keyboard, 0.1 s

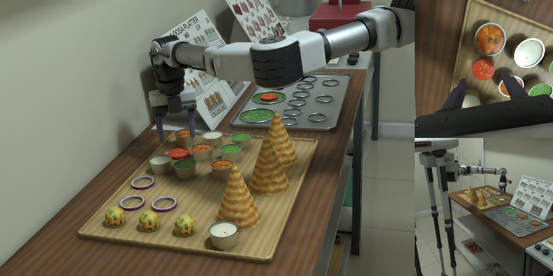R -132 566 1299, -1 100 0, 98 1 19, 69. Base. Camera 631, -4 41 91, 100 10 0

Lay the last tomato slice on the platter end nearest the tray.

> f9 x4
